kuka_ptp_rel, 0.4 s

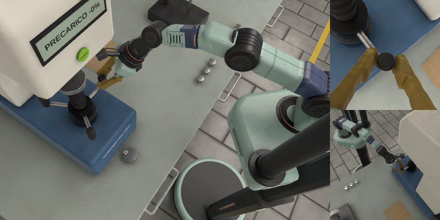R joints -60 67 43 25 38 -40, 278 494 1065, 5 61 -79, 100 -10 -1, 23. Torso joints 863. Camera -152 468 1712, 42 -18 -89, -20 -97 10

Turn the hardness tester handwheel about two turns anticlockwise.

PTP_REL {A1 1.40, A2 1.50, A3 -0.91, A4 6.54, A5 -1.54, A6 -8.01}
GRIP(55.6)
